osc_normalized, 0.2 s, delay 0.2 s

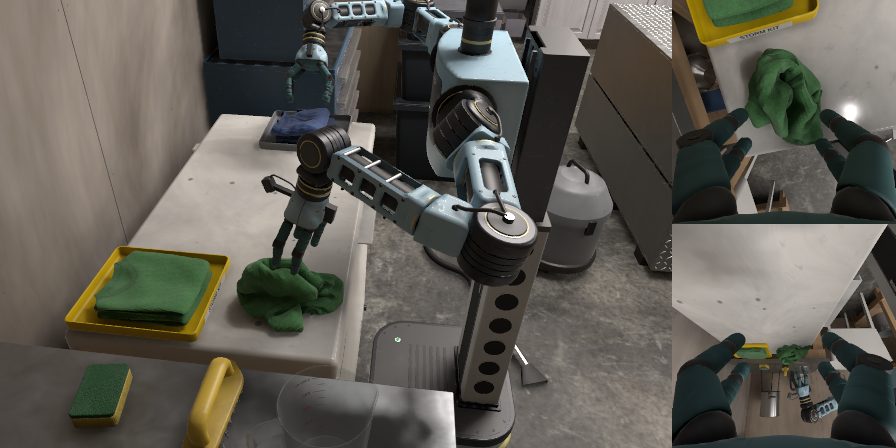R 436 -200 200, 0 66 -75, -100 0 0, 79, tips 19 -48 131, 19 47 131, -19 47 131, -19 -48 131. L 361 364 139, 24 -1 -97, -23 -97 -4, 74, tips 18 45 131, 19 -45 131, -19 -45 131, -19 45 131. Base. Camera 193 1132 764, 10 -80 -59, -99 -13 1

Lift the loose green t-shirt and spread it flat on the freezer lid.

[0.002, 0.003, 0.000, 0.000, 0.000, 0.000, -0.44, 0.000, 0.000, 0.000, 0.000, 0.000, 0.000, 0.000, 0.000, 0.000, 0.000, 0.000, 0.000, 0.000, 0.000, 0.000, 0.000, 0.000, 0.000, -0.33, 0.000, 0.000, 0.000, 0.000, 0.000, 0.000, 0.000, 0.000, 0.000, 0.000, 0.000, 0.000, 0.000, 0.000, 0.000]
